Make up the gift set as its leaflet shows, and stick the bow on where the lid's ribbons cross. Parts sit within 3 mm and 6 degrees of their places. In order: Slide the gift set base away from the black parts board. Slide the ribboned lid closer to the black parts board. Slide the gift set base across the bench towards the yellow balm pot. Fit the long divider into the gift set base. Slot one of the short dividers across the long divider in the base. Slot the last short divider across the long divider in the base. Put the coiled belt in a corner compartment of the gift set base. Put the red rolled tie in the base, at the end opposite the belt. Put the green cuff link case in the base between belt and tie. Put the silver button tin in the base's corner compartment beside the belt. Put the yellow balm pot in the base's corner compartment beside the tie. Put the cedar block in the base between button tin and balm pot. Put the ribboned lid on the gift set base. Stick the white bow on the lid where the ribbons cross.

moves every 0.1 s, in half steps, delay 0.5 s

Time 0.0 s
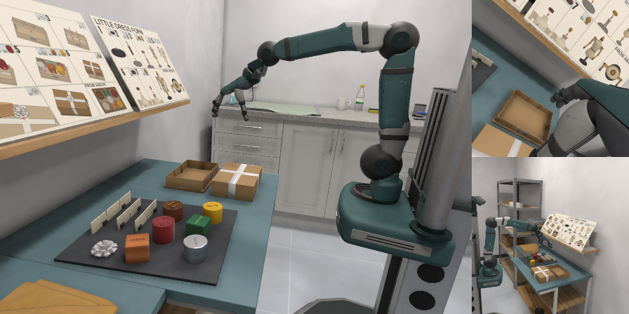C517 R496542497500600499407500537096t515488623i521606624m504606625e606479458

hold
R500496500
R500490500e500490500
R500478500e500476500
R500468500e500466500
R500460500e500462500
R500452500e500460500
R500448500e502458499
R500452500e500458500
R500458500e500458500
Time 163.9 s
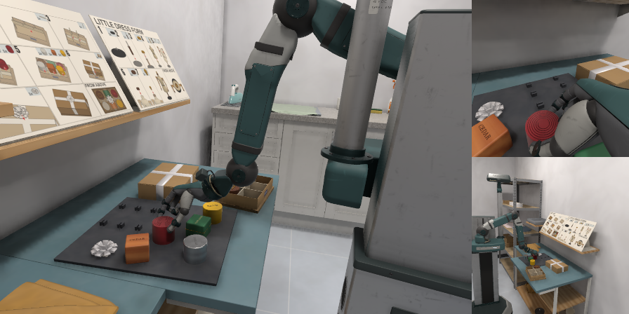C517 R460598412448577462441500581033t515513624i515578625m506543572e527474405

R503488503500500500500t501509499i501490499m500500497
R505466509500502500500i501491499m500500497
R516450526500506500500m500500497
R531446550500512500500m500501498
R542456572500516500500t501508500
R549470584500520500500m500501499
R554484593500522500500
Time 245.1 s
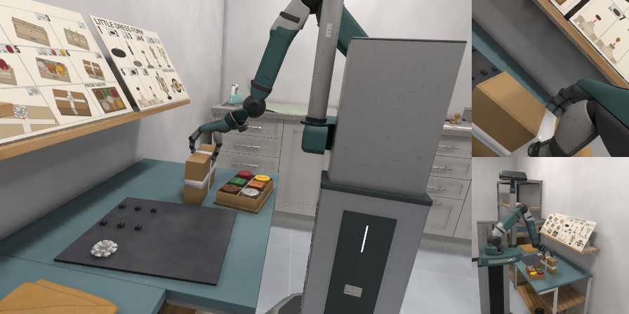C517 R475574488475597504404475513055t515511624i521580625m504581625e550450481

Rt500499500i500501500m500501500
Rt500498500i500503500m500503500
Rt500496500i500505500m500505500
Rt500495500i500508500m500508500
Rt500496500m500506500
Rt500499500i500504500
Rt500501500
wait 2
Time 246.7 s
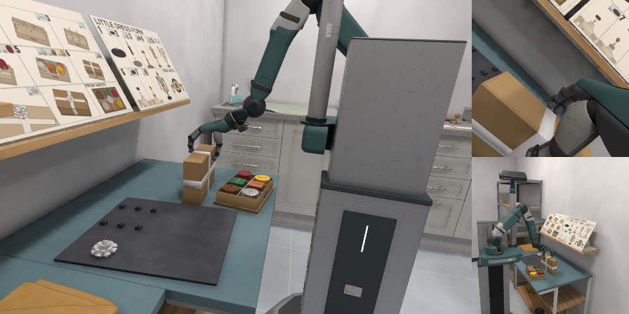C517 R475574488475597504404475513068t515505624i521589625m504589625e550450481

R496498501500500503500
hold
R500500500500500500500
hold
hold
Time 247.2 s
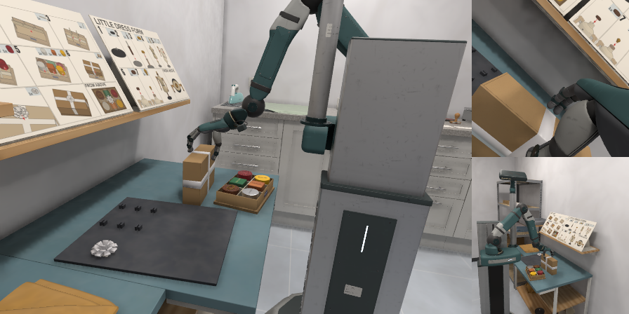C517 R474574488475597504404475513068t515505624i521589625m504589625e550450481

Rt500506500i500494500m500494500
Rt500512500i500488500m500488500
Rt500512500i500488500m500488500
Rt500506500i500494500m500494500
Rt500506500i500499500m500501500
Ri500500499m500501500
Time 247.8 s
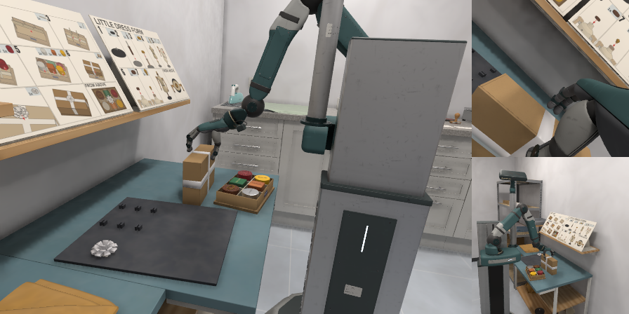C517 R473574488474597504404474513068t515505624i521589625m504589625e550450481

Rt500509499i500495499m500496499
Rt501509499i500493499m500494499
Rt501509499i500492500m500493499
Rt501511499m500493499
Rt501512498i500492499m500492499
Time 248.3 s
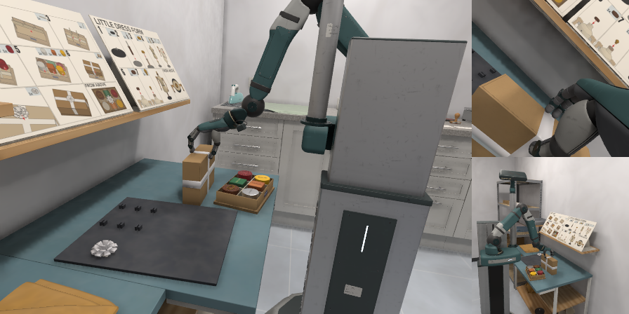C517 R473574488474596504404473513051t515513625i521578626m504580625e550450481

Rt501514498i500491499
Rt501515498i500490499m500492499
Rt501517497m500491498
R500500500t501518497i499489498
hold
R500496500t501520497i499487498m500490498
R500494500
R500492500t501522496i500486497m501489498
R500492500
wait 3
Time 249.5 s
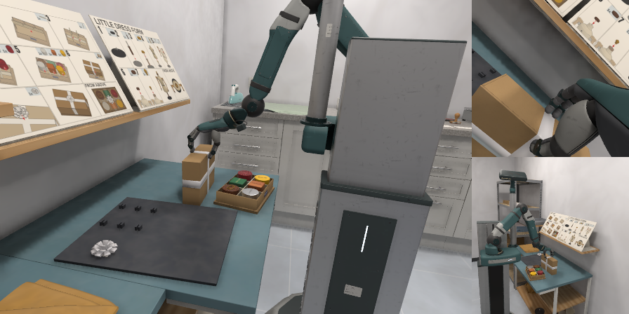C517 R473573488474596504404474513048t515515624i521577626m504580625e550449481

R500474500499500498500
R501448502498500494500
R504434502497500481500
R505434503496500470500
R512444505493502464500
